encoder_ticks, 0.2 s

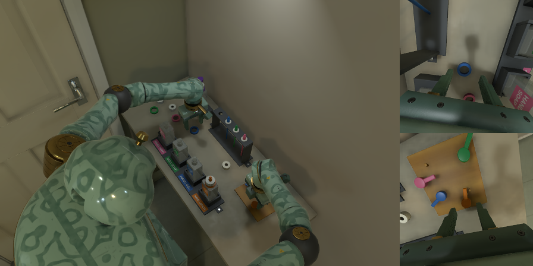R joints 81 10 -109 70 -117 77 -124, 492 -46 887, 1 0 -100, -25 -97 -1, 43. L joints 68 40 -82 57 103 -86 -58, 543 363 881, -1 -1 -100, -98 19 1, 57. Torso joints 416. Base. Camera 20 -302 2025, 37 44 -82, 76 -65 -1
2968,2158,806,2839,714,2925,637,43,2817,2503,1116,2700,3221,1074,1384,57,416,0,0,2048

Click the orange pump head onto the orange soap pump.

2968,2158,806,2838,715,2925,636,43,2808,2488,1118,2664,3210,1095,1414,57,416,0,0,2048
